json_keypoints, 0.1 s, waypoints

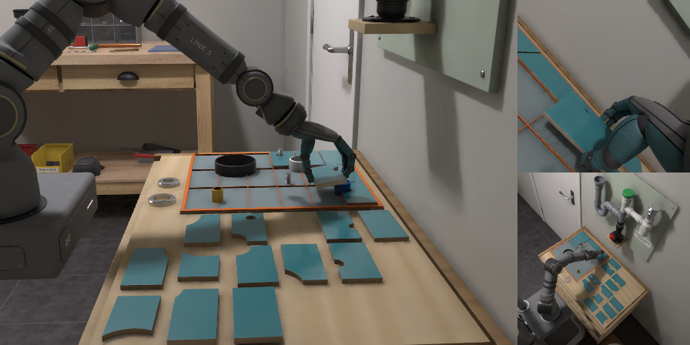R 616 126 70, 17 -3 -98, 98 1 17, 51, tips 13 7 105, 18 71 105, 3 71 105. Base. Camera 432 -878 406, 5 95 -31, 100 -6 0
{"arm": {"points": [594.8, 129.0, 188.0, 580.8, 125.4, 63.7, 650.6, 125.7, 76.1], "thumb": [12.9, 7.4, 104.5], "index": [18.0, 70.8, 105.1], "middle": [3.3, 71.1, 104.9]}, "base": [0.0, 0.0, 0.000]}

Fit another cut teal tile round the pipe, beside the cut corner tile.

{"arm": {"points": [593.7, 130.9, 176.1, 586.4, 125.6, 53.1, 642.4, 126.0, 63.0], "thumb": [13.8, 25.8, 102.5], "index": [17.7, 62.2, 104.6], "middle": [3.3, 64.7, 104.1]}, "base": [0.0, 0.8, 0.000]}
